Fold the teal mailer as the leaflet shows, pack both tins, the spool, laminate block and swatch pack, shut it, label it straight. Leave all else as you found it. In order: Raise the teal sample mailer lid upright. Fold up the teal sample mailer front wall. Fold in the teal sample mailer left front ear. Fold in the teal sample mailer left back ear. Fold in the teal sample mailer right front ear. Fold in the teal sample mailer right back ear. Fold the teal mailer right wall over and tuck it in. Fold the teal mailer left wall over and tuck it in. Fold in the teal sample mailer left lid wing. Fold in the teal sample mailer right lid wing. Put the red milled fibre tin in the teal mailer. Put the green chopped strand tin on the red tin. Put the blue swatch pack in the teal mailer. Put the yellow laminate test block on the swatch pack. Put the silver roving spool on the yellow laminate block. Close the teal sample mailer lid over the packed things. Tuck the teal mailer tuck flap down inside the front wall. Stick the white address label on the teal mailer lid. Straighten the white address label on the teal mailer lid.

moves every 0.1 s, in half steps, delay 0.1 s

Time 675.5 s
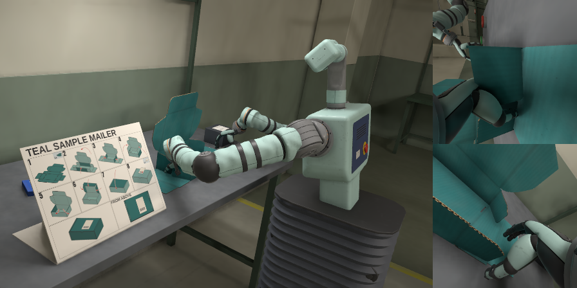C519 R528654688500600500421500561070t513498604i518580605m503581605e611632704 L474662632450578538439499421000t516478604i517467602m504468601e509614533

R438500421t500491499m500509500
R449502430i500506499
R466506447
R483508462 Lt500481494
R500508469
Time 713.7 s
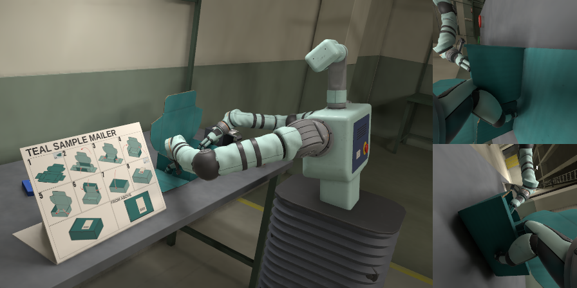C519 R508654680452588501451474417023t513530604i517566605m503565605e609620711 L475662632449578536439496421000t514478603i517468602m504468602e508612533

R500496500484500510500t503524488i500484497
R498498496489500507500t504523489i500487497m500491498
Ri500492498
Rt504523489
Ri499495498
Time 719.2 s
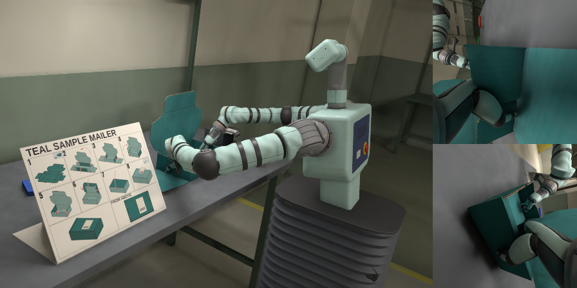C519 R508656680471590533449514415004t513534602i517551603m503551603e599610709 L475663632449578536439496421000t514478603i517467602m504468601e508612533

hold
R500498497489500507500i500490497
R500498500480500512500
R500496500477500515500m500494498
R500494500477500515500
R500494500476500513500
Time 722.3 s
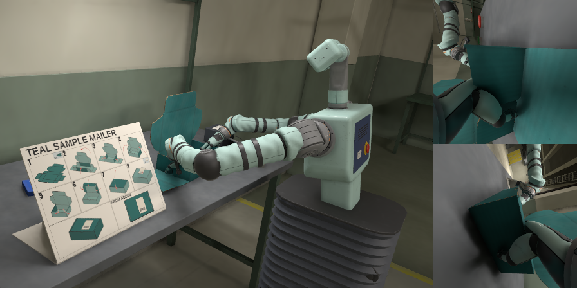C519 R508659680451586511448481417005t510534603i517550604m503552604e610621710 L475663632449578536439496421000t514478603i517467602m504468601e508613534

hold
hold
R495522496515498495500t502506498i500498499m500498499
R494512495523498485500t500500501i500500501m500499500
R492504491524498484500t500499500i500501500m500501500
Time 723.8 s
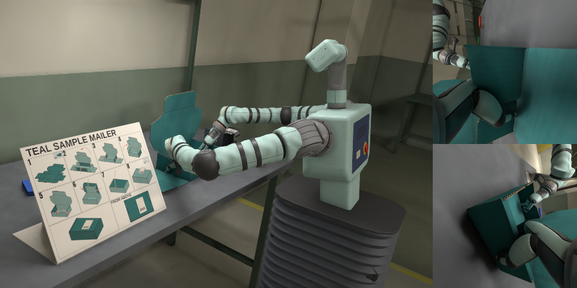C519 R507656680470590532449514415018t512527604i517558605m504556605e599610709 L475662632449578536439496421000t514478603i517467602m504468601e508612533

Rt504523490i500484495m500492497
Rt503523490i500484495m500492497
Rt503522490i499487495m500493498
hold
Rt503521490i499488496m500494498
Rt503522489i500487495m501493497
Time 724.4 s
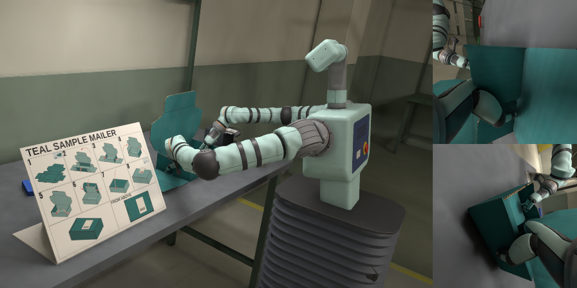C519 R508656680470590533449514415004t513534602i517550604m504550604e599610709 L475663632449578536439496421000t514478603i517467602m504468601e508612533

Rt503523488
Rt503523489
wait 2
R498498499490500505500
R502496501480500512500
R502496501476500513500
R502496501476500513500
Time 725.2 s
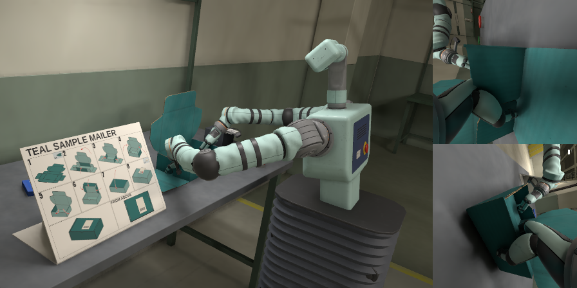C519 R508656680464591522448500414004t512535603i518550604m504551604e603613711 L475662632449578536439496421000t514478603i517467602m504468601e508613533

R500496500477500515500
R500496500478500513500m500491496
R500496500487500510500
R498498499
hold
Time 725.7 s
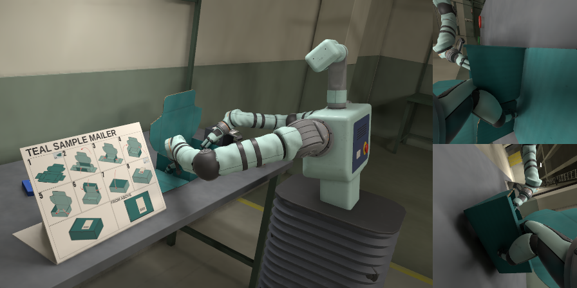C519 R508655680456589508449483416003t512535602i518551604m504552605e608618711 L475662632449578536439496421000t514478603i517468602m504468601e508613533

Rt505520490m500489495
R497500497500500497500t504516493i499489496m500492496
R498504496503500487500t501505498i500496499m500497499
R497510495508498475500t500499500i500501500m500501500
R496512492509498471500t500499500i500501500
R498510493510500469500t500499500i500502500m500503500
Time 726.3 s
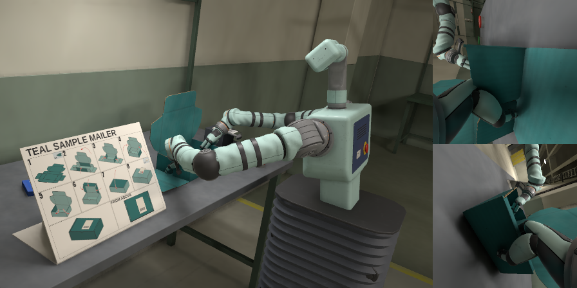C519 R508657680467594511448492415007t511532603i518552604m504553605e602614710 L475663632449578536439496421000t514478603i517467602m504468601e508612533

R500512494513500469500t500500499i500502500m500503500
R500512494510500472500t501500499i500502500m500503500
R498506496507500482500i500502500m500501500
Rm500499500
Ri500500499
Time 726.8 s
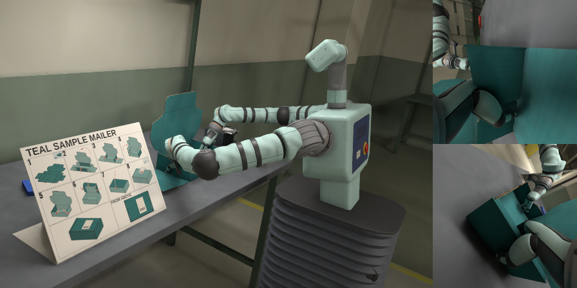C519 R509660679488597519448510415014t511530603i517556605m504556605e595609706 L475663632449578536439496421000t514478603i517467602m504468602e508612533

Rt501502499
Rt502499501
Rt503510497i500493499m500495498
Rt504520492i500486496m500492497
Rt503523489i499485495m500491496
Rt503521490i499488496m500494498
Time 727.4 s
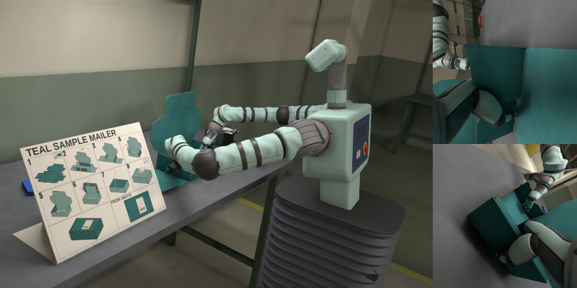C519 R509660679488597520448511415005t513533602i518551603m504551603e595609706 L475663632449578536439496421000t514478603i517467602m504468601e508612533

hold
Rt503521490i500488496m500494498
Rt503522489
Ri500487495m500493498
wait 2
R500498500490500505500
R500498503480500512500
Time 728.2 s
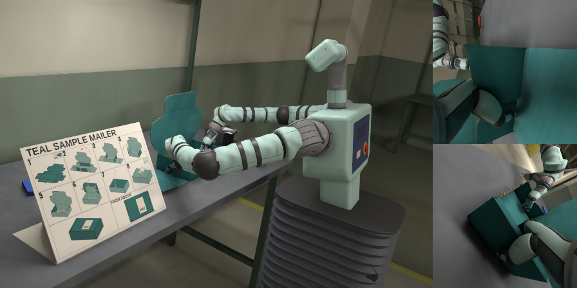C519 R509659679486598517448507415004t512533602i518550604m503550604e596610707 L475663632449578536439496421000t514478603i517467602m504468601e508612533

R500498503478500513500
R500498503480500512500
R502496501480500512500
R500496500482500511500
R497498500489500507500t502521490
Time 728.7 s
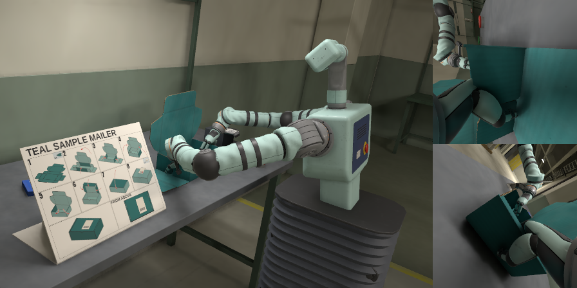C519 R509659680475597498449485415003t512535602i518550604m503551605e602616708 L475662632449578536439496421000t514478603i517467602m504468601e508613533

hold
hold
R499502502503500505500t502519491
R500506503505502510500t502517492i499488495
R500510503507502511500t501515493i499489495
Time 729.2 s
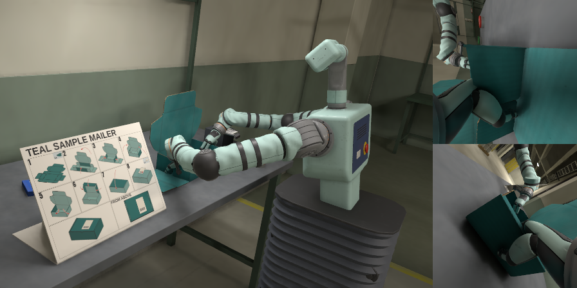C519 R509659680470595498449483416003t512535602i517551604m503552605e604618708 L475662632449578536439496421000t514478603i517467602m504468601e508613533

R500514503507502511500t501514494i500489496m501493497
R500514503505502510500t501513495i500489496e510506503
R500516503503502505500t501512495e507506501
R500520503505500504500i499490496
R500524503505500504500
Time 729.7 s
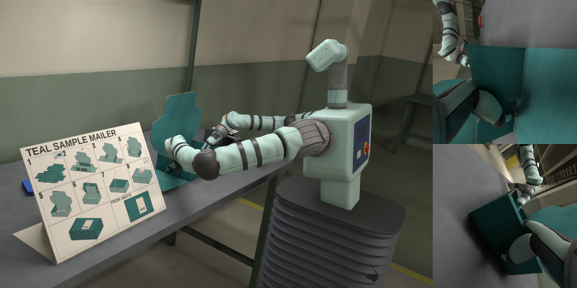C519 R509660680464593502449482416004t511536602i518551604m504552606e606619709 L475662632449578536439496421000t514478603i517467602m504468602e508613534

Rt503512495m499493497
R500524503
hold
Ri500491497
hold
R500528503
R500532503
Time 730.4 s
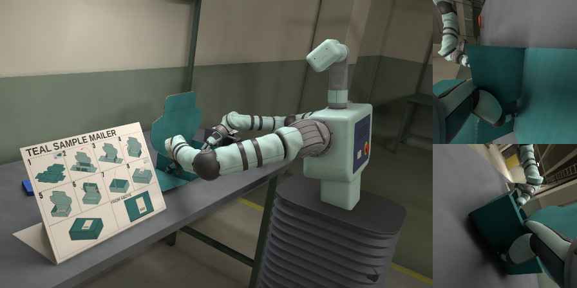C519 R509660680464593502448482416004t512536602i518551604m503553606e606619709 L475662632449578536439496421000t514478603i517467602m504468602e508613534

R500534503
hold
hold
R497526500511498493500t502506498i499495499m500497499 L500516500
R497520497517498483500t501500500i500499500m500499500 L500512500
R495512496517498480500t500499500i500501500m500501500 L498508499
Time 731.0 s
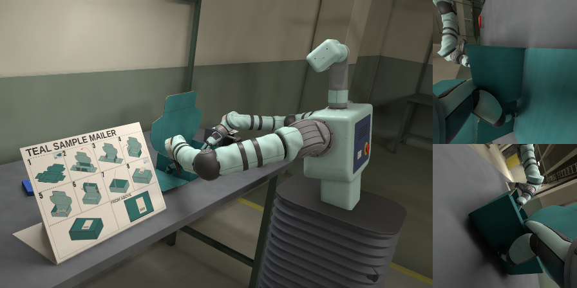C519 R509661680468595505448487416005t511535602i518552605m503553606e603617709 L475662632449578536439496421000t514478603i517467602m504468602e508613534

R494504495518498479500t500498500i500501500m500501500 L498504499
R495496496519498477500t500499500i500502500m500502500 L500500497
R498488496518500479500 L501498498
R501488496510500488500i500500499
R503492497504500495500
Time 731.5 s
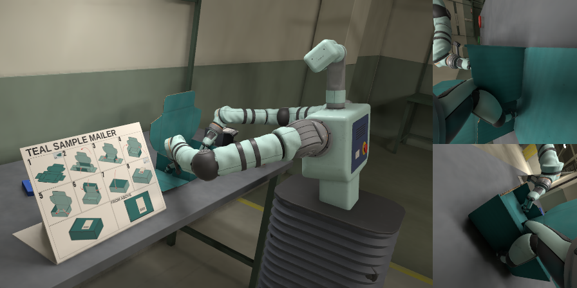C519 R508660679487597518449509415012t511531603i518555605m503555606e595609706 L474662632448577537439496421000t515477603i517467602m504468602e508612532

R503498500t500502499 L503500500
L503500500
Ri500498500
Rt501499501i500500501m501497499
Rt502509497i499494498m501493497
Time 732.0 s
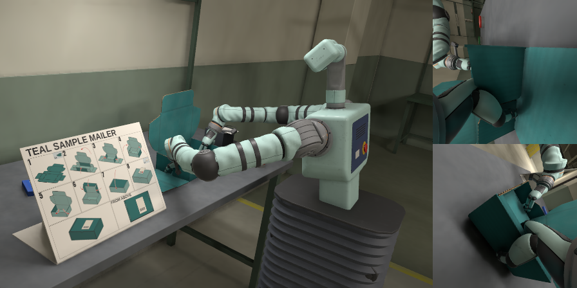C519 R509660679488597519449510415012t512531603i518555605m503555606e595609706 L474662632448577537438497421000t515477603i517467602m504467602e509612532

Rt504519492i499487496m501490496
Rt504523489i499485494m500491496
R501498498t503521490i500488496m500492497
hold
Ri500488496
Rt503522489i499487495m500491497
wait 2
R503498500491500508500
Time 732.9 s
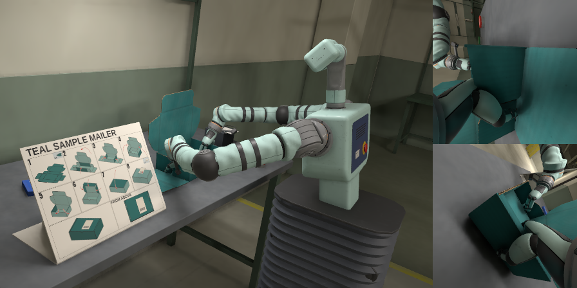C519 R509660679488597519449510415004t513534602i517551604m503551605e595609706 L474662632448577537438497421000t515477603i517467602m504467602e509612532

R503496503481500513500
R505496504478500513500
R505498504480500512500
R505496504480500512500
R503492503478500513500t502523488
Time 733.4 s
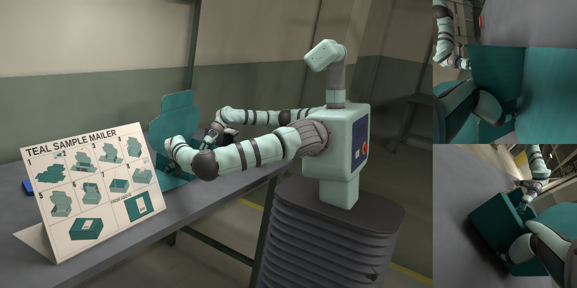C519 R509659680478598503449491414004t513534603i517550604m503551605e601615708 L474662632448577537438497421000t515477603i517467602m504467602e509612532

R503494503481500513500
R504494501484500510500
R503494500489500507500
hold
R504494498496498505500
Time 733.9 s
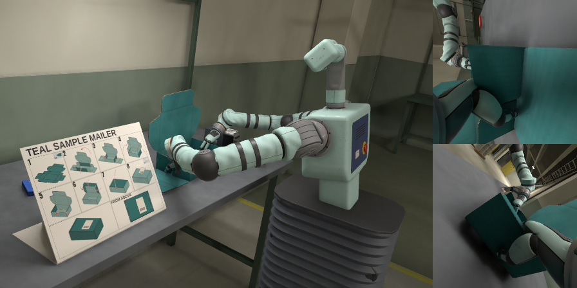C519 R509659680472596492449478417004t512533603i517549603m503550605e603618708 L474662632448577537438497421000t515477603i517467602m504467602e509612532

R504494498
hold
Rt502523488i500491496m501494497
R503500503499500507500t502521490i500492497
R503504503504500511500t502520491i500493498m501495498
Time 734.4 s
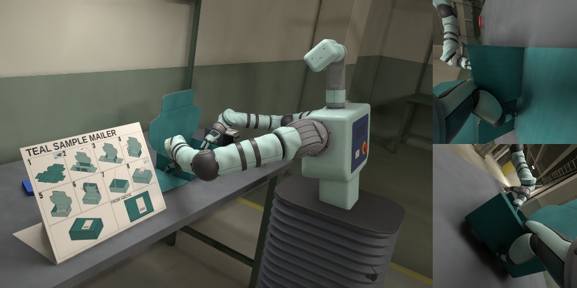C519 R509659680471595493449478417004t512533603i518549603m503550605e604619708 L474662632448577537438497421000t514477603i517467602m504467602e509612532

R503508503507502514500t501519492
R504510501508502512500i499493498
R504512498508500509500t500517492i499493497 Lt500480493m501505497
R504514498508500506500
R503518500508500506500
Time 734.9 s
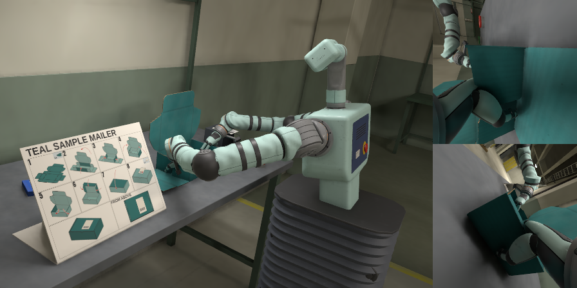C519 R509661680465594500449480416004t513534603i518551604m504551606e606620709 L474662632448577537438497421000t514477603i517467602m504467602e509612532

R503520500t500516493
R503520500505498507500t502515494i499492497m500492496
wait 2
R503520500t503518491i500490496
Rt503520490i500489495m500491495
hold
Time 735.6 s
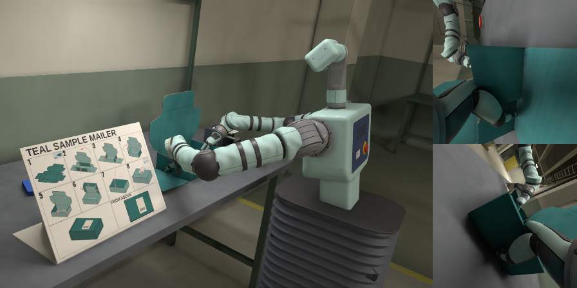C519 R509661680464593500449480416004t513534603i518550604m503551606e606621708 L475662632448577537438497421000t514477603i517467602m504467602e509612533

Rt503520490i499489495
hold
hold
L500498500500500500500
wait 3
L500498500500500500500
hold
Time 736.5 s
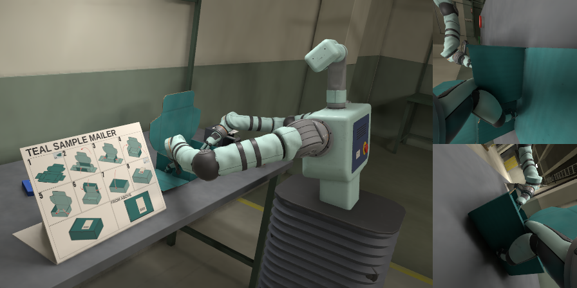C519 R509661680464593500449480416004t513534603i517550604m503551606e606621708 L474662632448577537439496421000t514477603i517467602m504467602e508612533

L502498501
hold
Lt500486496i498509495m501504497
Lt500496499i500503499m500501499
Lt500501500i500499500m500499500
Lt500501500m500498500
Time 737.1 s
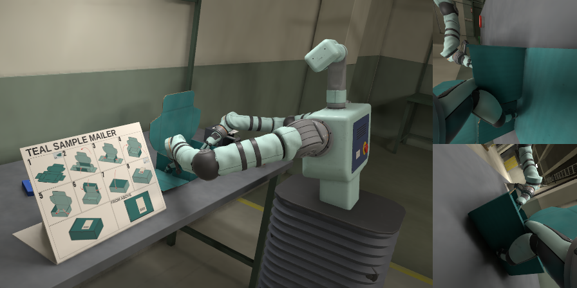C519 R509661680464593500449480416004t513534603i517550604m503551606e606621708 L475662632448578536439496421000t515479604i518467602m504467602e508612533

Lt500501500i499497501m500497500
Lt500501500i500496502
Lt499504500i501488502m499491502
Lt499509500i501472502m499480503
Lt498516500i500474502m499477502
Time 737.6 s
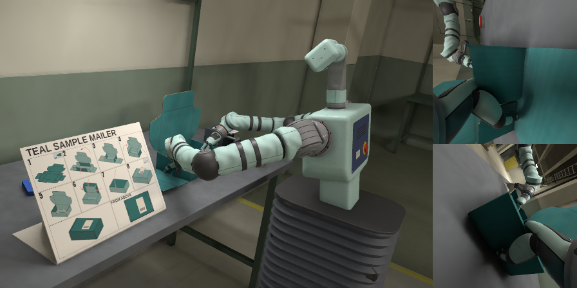C519 R509661680464593500449480416004t513534603i517550604m503551606e606621708 L475662632448578536439496421016t514485604i518456604m503457604e508612533

Lt498522499i500474501m500478501
Lt499523498i500474500m500481501
Lt499523495i500470498m500480501
Lt501517495i501468495m500479501
Lt503511495i501476494m500481500
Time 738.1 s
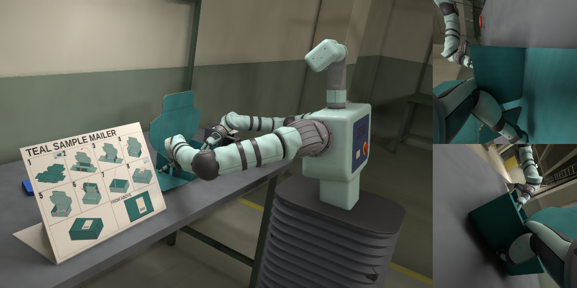C519 R509661680464593500449480416004t513534603i517550604m503551606e606621708 L475662632449577537439497421081t512517600i517411604m503423606e508612533

Lt502505497i501495498
Lt501500500i500506503
Lt500496502i500508504
Lt498494503
Lt501493503
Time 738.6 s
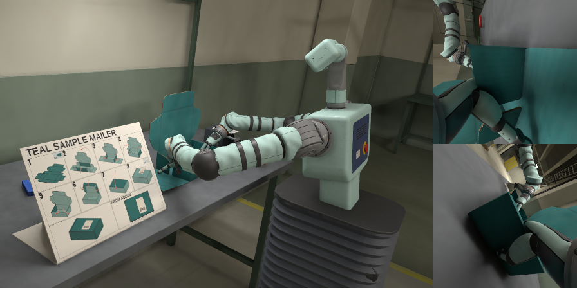C519 R509661680464593500449480416004t513534603i517550604m503551606e606621708 L475662632449578537439496421081t514518600i518409604m503411606e508612533

Lt500492503i500502501
Lt500492503
Lt499492502
Lt499494502
Lt499495501
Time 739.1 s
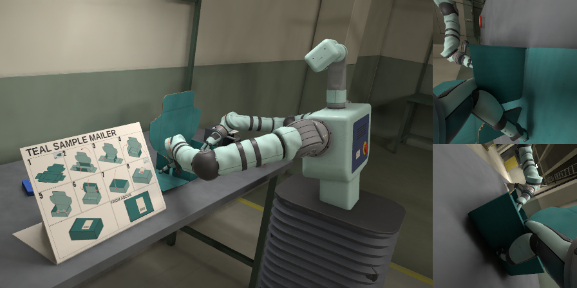C519 R509661680464593500449480416004t513534603i517550604m503551606e606621708 L475662632449578537439496421081t514507604i518411604m503411606e508612533

hold
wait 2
Lt500501499
Lt500502499
hold
Lt500501500
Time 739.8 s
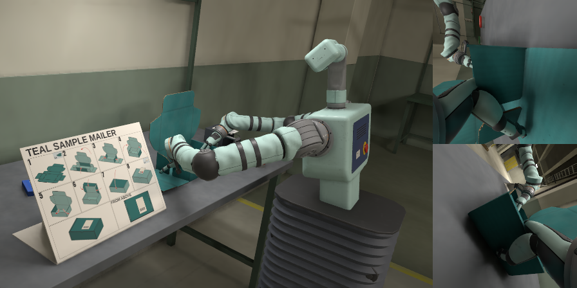C519 R509661680464593500449480416004t513534603i517550604m503551606e606621708 L475662632449578537439496421081t514506604i518411604m503411606e508612533

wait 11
Lt501500500
hold
hold
hold
hold
hold
hold
hold
hold
L500496500502500501500
L503488500503502503500
L508462496t499500500
L511438493503498503500t499503500
L515432489507486511500t499504500
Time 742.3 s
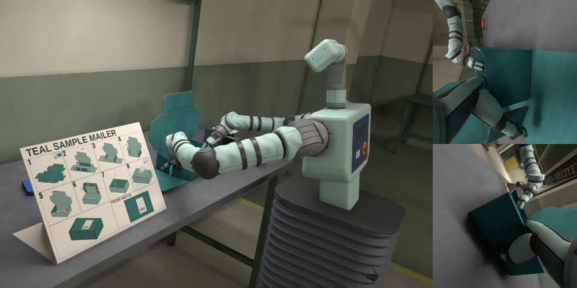C519 R509661680464593500449480416004t513534603i517550604m503551605e606621709 L476654631447576538439497421081t513506604i518411604m503411606e508608530

L520434486511476518500t499504500
L526434485516474519500
L524436487516474519500
L520438488513472516500
L515446489512472510500
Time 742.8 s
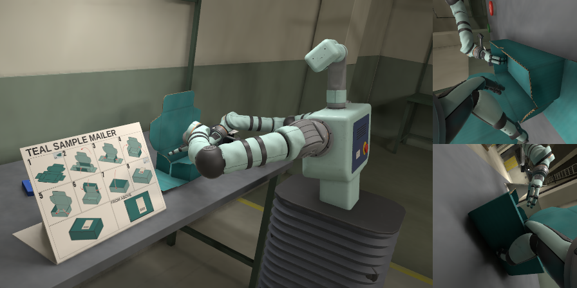C519 R509661680464593500449480416004t513534603i517550604m503551605e606621708 L481636626427561531460499408081t513510603i518411604m503411606e511606520

L508470491507472495500
L500492494501472483500
L497500497499474476500
L497502497499474473500
L497502497501474474500
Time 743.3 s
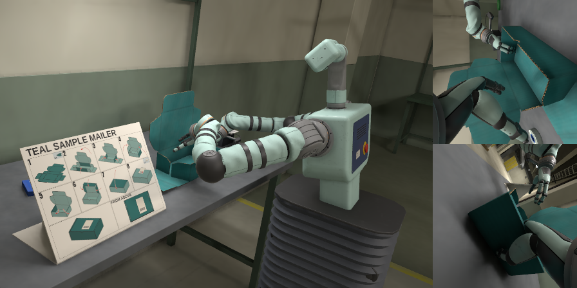C519 R509661680464593500449480416004t513534603i517550604m503551605e606621708 L481633624432572514486505401081t513510603i518411604m503411606e511609523

L495502496499474476500
L495502496498472475500
L495500496499472473500
L495502496501474474500
L495502496499474476500
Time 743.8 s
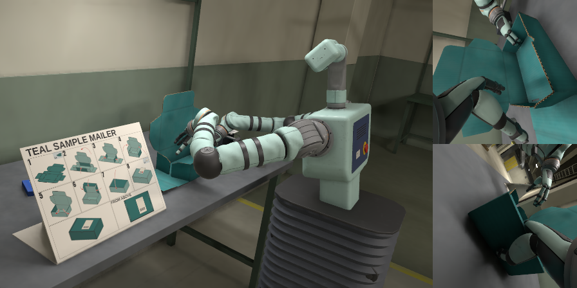C519 R509661680464593500449480416004t513534603i517550604m503551605e606621708 L481635622449586498513506401081t513510603i518411604m503411606e509608528

L497502495498474475500
L495502496501474474500
L494506495504472477500
L491508492505472478500
L488512492507470482500
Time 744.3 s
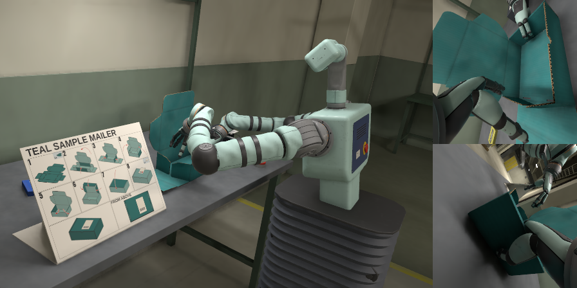C519 R509661680464593500449480416004t513534603i517550604m503551605e606621708 L480637620473596490539501408081t513510603i518411604m503411606e507607531

L488514492510470485500
L487516491511470483500
L487516491511468483500
L487516491510468485500
L487518491510470485500
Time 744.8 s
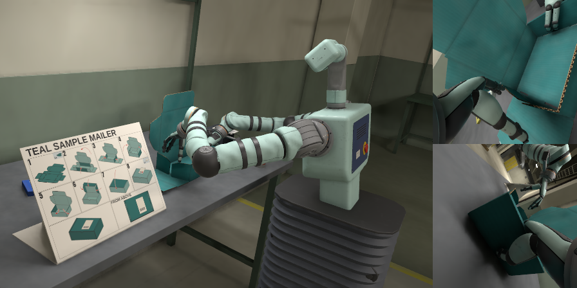C519 R509661680464593500449480416004t513534603i517550604m503551605e606621708 L476642618490599494565502424081t513510603i518411604m503411606e508609530

L488522492509468487500
L488528495509466489500
L492542501505466494500
L495550503501468498500
L499532502499482502500
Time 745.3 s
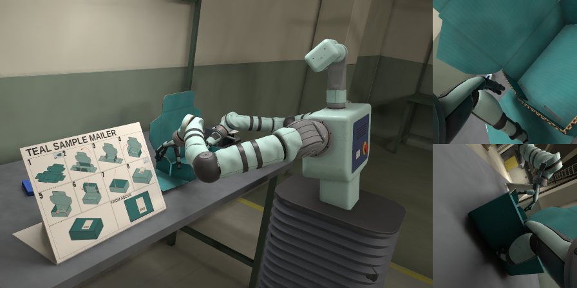C519 R509661680464593500449480416004t513534603i517550604m503551605e606621708 L474652617500600500585500448081t513510603i518411604m503411606e510615532

hold
hold
hold
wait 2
L500496500500498500500
hold
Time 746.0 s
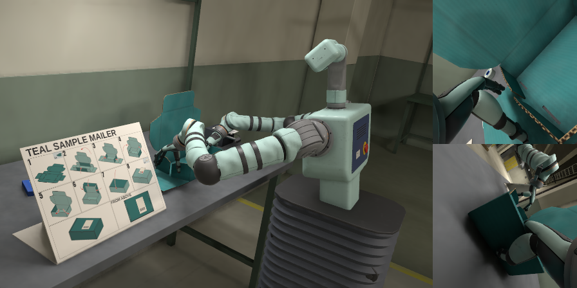C519 R509661680464593500449480416004t513534603i517550604m503551605e606621708 L474653617499600499586500450081t513510603i518411604m503411606e510616533

hold
L503500505
L515504526
L528506550
L538506564
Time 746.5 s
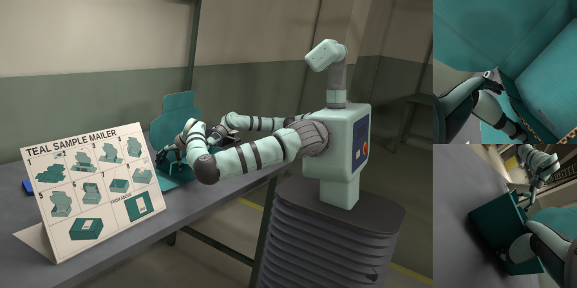C519 R509661680464593500449481416004t513534603i517550604m503551605e606621709 L477654623499600499587500450081t512510603i518411604m503411606e509618538

L540506568
L536508554i500499500
L532508533t502501500
L531508510
L530506499t503502500
